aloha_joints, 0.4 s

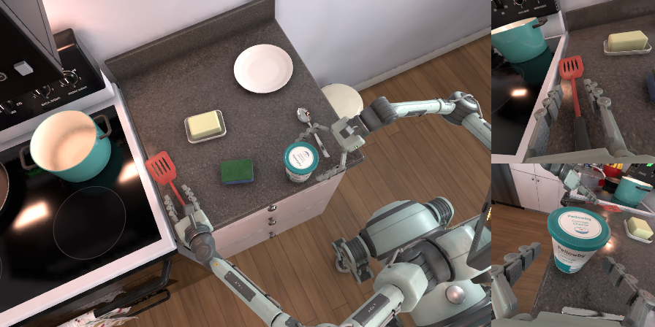R joints 77 3 -61 96 -98 57 -3, 456 297 58, 0 88 -47, 100 0 0, 116. L joints 16 128 -49 95 36 16 -96, 527 678 38, 90 12 -42, 14 -99 0, 45. Torso joints 234. Camera 155 551 1007, 36 -9 -93, -41 -91 -7
[0.287, 2.235, -0.849, 1.664, 0.630, 0.278, -1.671, 0.39, 1.348, 0.053, -1.059, 1.681, -1.708, 1.002, -0.053, 1.00, 0.234]

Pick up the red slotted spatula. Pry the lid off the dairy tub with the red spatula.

[0.279, 2.195, -0.841, 1.660, 0.664, 0.245, -1.725, 0.39, 1.360, -0.015, -1.083, 1.616, -1.739, 0.978, -0.047, 1.00, 0.234]
